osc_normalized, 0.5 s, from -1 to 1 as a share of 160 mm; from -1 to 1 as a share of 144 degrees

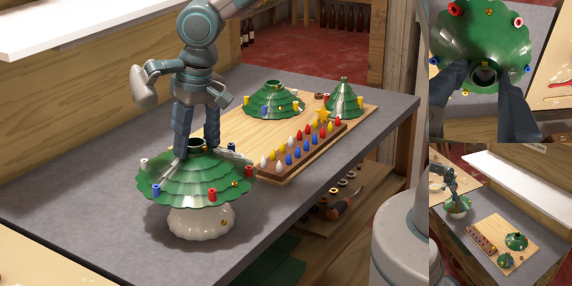R 405 340 175, 15 16 -98, -3 99 16, 61. Camera -447 890 690, 72 -53 -45, -61 -79 -6

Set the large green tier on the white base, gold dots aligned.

[-0.007, 0.008, -0.299, 0.000, 0.002, 0.000, -0.15]
